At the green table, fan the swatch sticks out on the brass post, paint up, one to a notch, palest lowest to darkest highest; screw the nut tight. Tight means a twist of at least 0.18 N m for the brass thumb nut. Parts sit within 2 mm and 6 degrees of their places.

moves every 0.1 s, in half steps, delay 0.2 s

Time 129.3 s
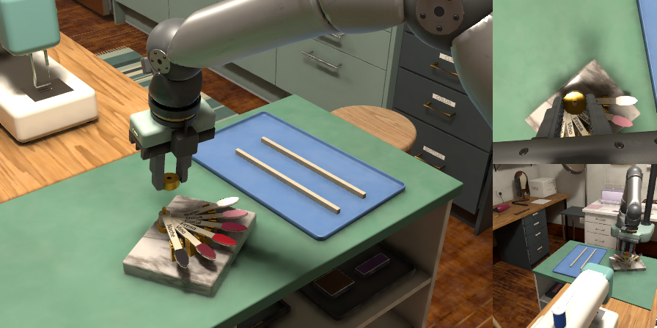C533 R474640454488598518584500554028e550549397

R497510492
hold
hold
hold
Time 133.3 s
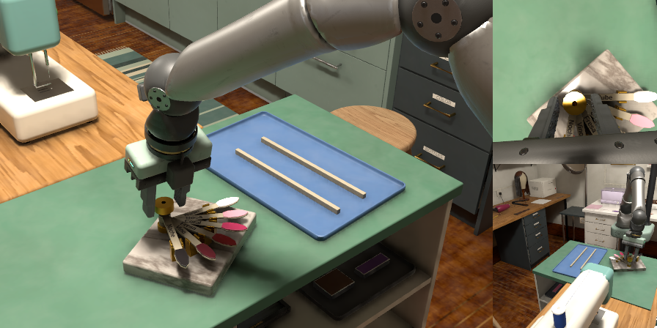C533 R473648450486597522584500554040e548549393

R501500503497456497500
R499500502495432496500
R500500500496416494500
R500500500496410494500
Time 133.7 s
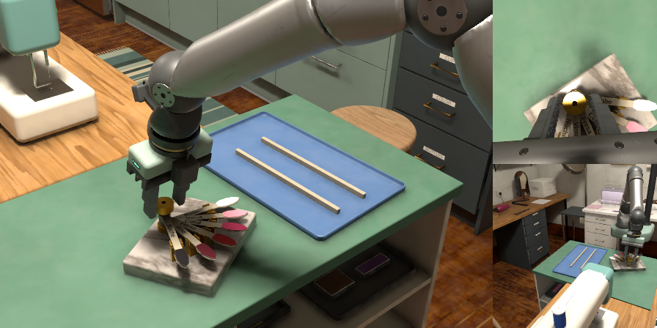C533 R473648450483597518572500569040e551549397

R498500499497410492500
R500500500499410493500
R500500500500410494500
R502500501501410492500
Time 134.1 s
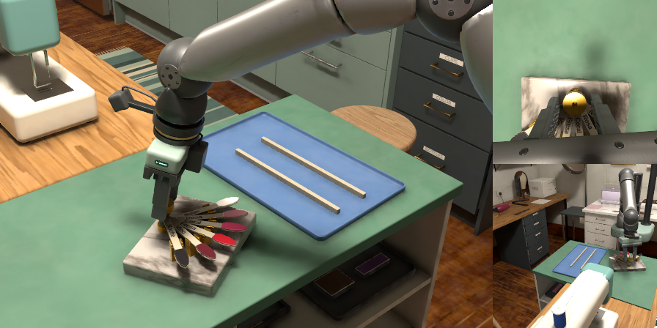C533 R473648450482598503514500599040e556552409

R500500500503410493500
R500500500504410495500
R500500500506412496500
R500502500506412496500
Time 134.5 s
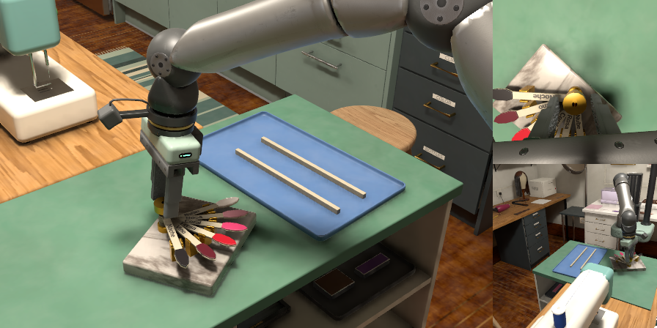C533 R473648450489599493447500585040e556558417

R500500500506410496500
R499500502508410497500
R500500500509410499500
R500502500508410501500
